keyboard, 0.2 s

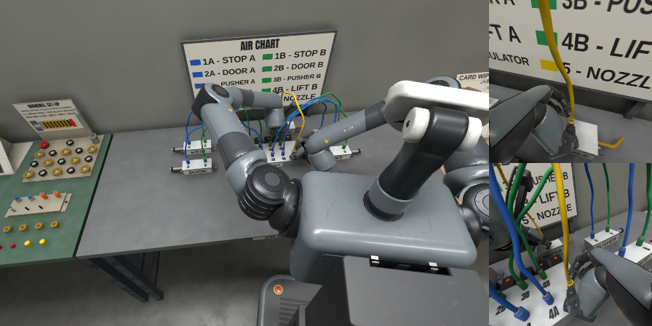R 179 808 717, -60 72 34, 60 13 79, 3, tips 16 32 107, 25 58 109, 6 45 63, -14 43 57. L 151 805 900, 55 78 29, 58 -11 -81, 3, tips 17 -32 108, 25 -58 109, 6 -45 63, -14 -43 56. Base. Camera 854, -2 77 64, 100 3 0

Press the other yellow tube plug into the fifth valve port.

R> z3 thumb 0 -3 0 index 0 2 0 L> z3 thumb 0 3 0 index 0 -2 0
